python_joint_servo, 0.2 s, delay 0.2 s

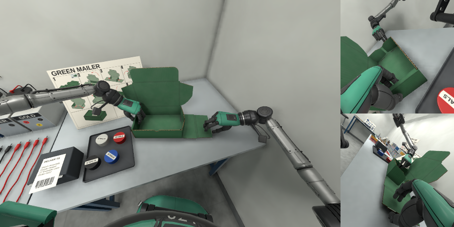R joints 27 35 -21 84 100 -78 -83, 471 -138 25, 5 44 -90, -2 90 44, 32, tips 15 24 124, 24 71 125, 7 71 126, -10 40 66, -21 39 60. L joints 87 65 -102 92 126 -54 -78, 466 240 41, 1 -4 -100, -6 100 -4, 3, tips 13 -37 124, 22 -56 125, 1 -55 123, -10 -44 55, -22 -42 51. Torso joints 258. Base. Head 8 42. Camera 128 11 509, 66 10 -75, 14 -99 -2
right.servo_j([0.474, 0.605, -0.371, 1.473, 1.747, -1.354, -1.450])
right.gripper.move(0.032)
right.move_thumb(0.015, 0.024, 0.124)
right.move_index(0.024, 0.071, 0.125)
right.move_middle(0.007, 0.071, 0.126)
right.move_ring(-0.010, 0.040, 0.066)
right.move_little(-0.021, 0.039, 0.060)
left.servo_j([1.519, 1.134, -1.779, 1.610, 2.199, -0.940, -1.365])
left.gripper.move(0.003)
left.move_thumb(0.013, -0.037, 0.124)
left.move_index(0.022, -0.056, 0.125)
left.move_middle(0.001, -0.055, 0.123)
left.move_ring(-0.010, -0.044, 0.055)
left.move_little(-0.022, -0.042, 0.051)
torso.move(0.258)
base.move(0.000, 0.000, 0.000)
head.move(0.140, 0.734)

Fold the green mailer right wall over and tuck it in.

right.servo_j([0.475, 0.601, -0.373, 1.465, 1.747, -1.354, -1.456])
right.gripper.move(0.037)
right.move_thumb(0.014, 0.019, 0.125)
right.move_index(0.023, 0.071, 0.126)
right.move_middle(0.006, 0.071, 0.126)
right.move_little(-0.022, 0.039, 0.059)
left.gripper.move(0.000)
left.move_thumb(0.019, -0.075, 0.104)
left.move_index(0.020, -0.038, 0.117)
left.move_middle(0.005, -0.041, 0.116)
left.move_ring(-0.010, -0.043, 0.056)
left.move_little(-0.022, -0.042, 0.050)
